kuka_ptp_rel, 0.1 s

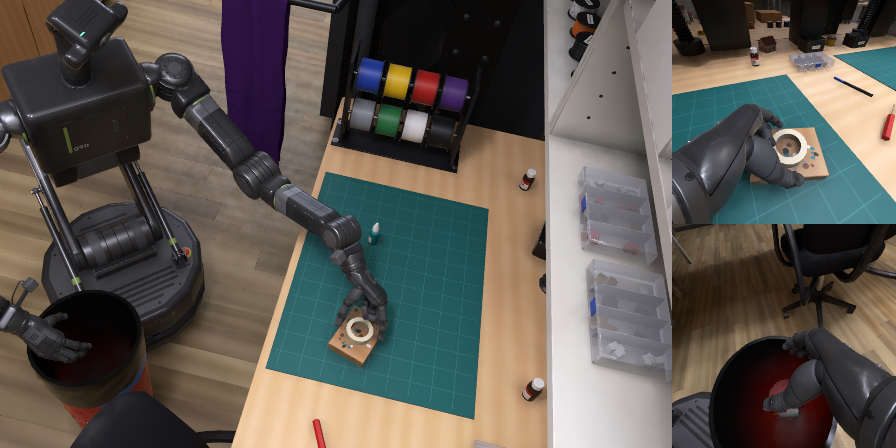R joints 63 74 -89 111 -94 19 -149, 406 -225 592, -27 56 -78, 96 17 -21, 85, tips 15 -3 125, 21 97 126, 4 97 125, -13 97 121, -28 97 106. L joints 78 15 -3 42 19 -56 41, 831 322 794, 39 -48 -79, -78 -63 0, 58, tips 15 3 124, 14 -96 126, 6 -44 74, -10 -41 66, -21 -40 59. Torso joints 133. Camera 1301 -210 2030, -47 41 -78, 54 83 11

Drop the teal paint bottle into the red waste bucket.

L: PTP_REL {A1 -0.08, A2 0.10, A3 0.03, A4 0.48, A5 0.02, A6 -0.40, A7 0.06}
L: GRIP(57.9)
